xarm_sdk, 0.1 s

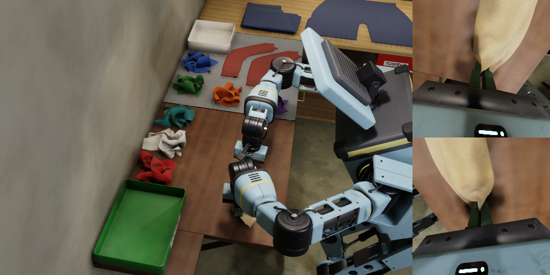R 472 23 48, 0 7 -100, 100 -9 -1, 3. L 478 214 46, -1 -6 -100, -100 -8 2, 7. Base. Camera 399 1349 1387, 13 -74 -67, -98 -20 3
right.set_servo_cartesian([472.3, 22.8, 47.6, -179.7, -4.1, 85.0])
right.set_gripper_position(25)
left.set_servo_cartesian([478.0, 214.4, 46.2, 179.1, -3.6, -85.2])
left.set_gripper_position(53)
base.move(0.0, 0.0, 0.0)

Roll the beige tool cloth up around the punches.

right.set_servo_cartesian([472.3, 22.7, 40.6, -179.7, -4.3, 85.0])
right.set_gripper_position(0)
left.set_servo_cartesian([478.0, 214.4, 39.2, 179.1, -3.6, -85.2])
left.set_gripper_position(55)
base.move(0.0, -0.2, 0.0)
